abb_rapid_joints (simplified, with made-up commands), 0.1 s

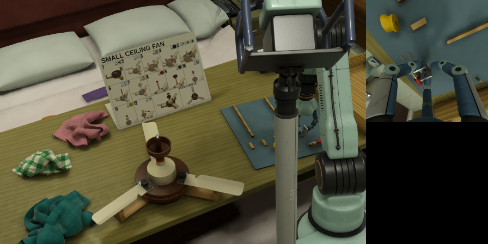R joints 25 24 116 6 32 33, 378 -182 63, 0 0 -100, 46 -89 0, 27, tips 0 -23 146, 15 9 144, -20 13 146. Torso joints 266. Base. Camera -707 728 1290, 70 -28 -65, -42 -91 -6
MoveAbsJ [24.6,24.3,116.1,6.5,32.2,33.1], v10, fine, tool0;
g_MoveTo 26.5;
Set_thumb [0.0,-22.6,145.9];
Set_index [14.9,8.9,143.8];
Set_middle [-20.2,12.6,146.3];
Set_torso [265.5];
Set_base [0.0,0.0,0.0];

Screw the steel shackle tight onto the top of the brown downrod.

MoveAbsJ [21.4,19.1,117.4,5.1,35.8,25.8], v300, fine, tool0;
g_MoveTo 11.8;
Set_thumb [0.0,-17.0,143.9];
Set_index [15.4,9.0,143.6];
Set_middle [-15.8,6.1,143.7];
Set_base [0.1,0.0,0.0];
